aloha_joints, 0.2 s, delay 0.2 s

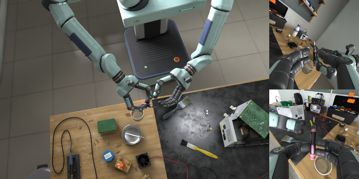R joints 55 48 50 108 -12 1 30, 732 -263 136, 69 48 -53, 57 -82 0, 10, tips 0 -20 158, 15 12 160, -15 13 160. L joints -19 61 -6 93 108 61 -49, 730 -196 179, 47 -87 -14, -62 -44 65, 26, tips 0 25 176, 15 -23 178, -15 -24 178. Torso joints 481. Camera 1094 -330 1180, -40 3 -91, 24 97 -7
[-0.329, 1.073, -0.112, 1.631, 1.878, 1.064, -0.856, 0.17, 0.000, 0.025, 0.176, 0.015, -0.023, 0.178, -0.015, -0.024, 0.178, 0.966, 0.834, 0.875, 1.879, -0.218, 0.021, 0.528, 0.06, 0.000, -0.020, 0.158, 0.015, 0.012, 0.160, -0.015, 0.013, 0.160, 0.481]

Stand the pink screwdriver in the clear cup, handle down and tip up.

[-0.359, 1.144, -0.104, 1.519, 1.922, 1.021, -0.835, 0.17, 0.000, 0.026, 0.177, 0.015, -0.024, 0.179, -0.015, -0.024, 0.178, 0.966, 0.834, 0.876, 1.879, -0.218, 0.022, 0.528, 0.00, 0.000, -0.010, 0.153, 0.015, 0.001, 0.154, -0.015, 0.005, 0.156, 0.481]
